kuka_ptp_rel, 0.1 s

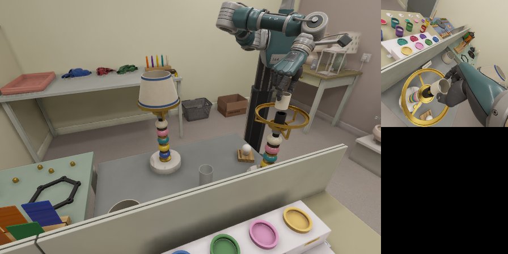R joints 113 30 -109 88 74 -93 105, 629 -141 421, 1 0 -100, 65 -76 1, 24, tips 15 20 124, 15 73 125, 7 45 63, -10 42 56, -22 42 51. Torso joints 751. Base. Camera 1248 -399 659, -85 -8 -52, -9 100 -1

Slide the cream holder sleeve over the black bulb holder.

PTP_REL {A1 -0.48, A2 -0.29, A3 -0.01, A4 -0.06, A5 -0.08, A6 0.00, A7 0.37}
GRIP(8.0)
